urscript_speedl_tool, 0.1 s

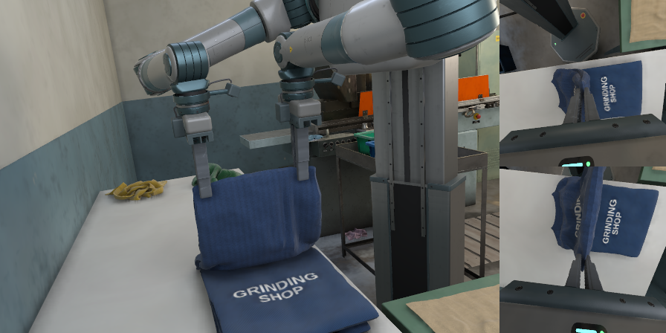R -119 225 782, -2 99 12, 23 12 -97, 9. L 87 225 831, -3 99 11, 23 12 -97, 8. Base. Camera 1287, -3 23 97, 99 11 0

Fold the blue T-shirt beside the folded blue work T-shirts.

speedl(in_tool([0.001, 0.095, 0.059, 0.08, -0.02, 0.00]), a=5) # right
rq_move(240) # right
speedl(in_tool([0.000, 0.089, 0.058, 0.05, 0.00, 0.00]), a=5) # left
rq_move(248) # left
set_base([0.000, 0.000, 0.00])
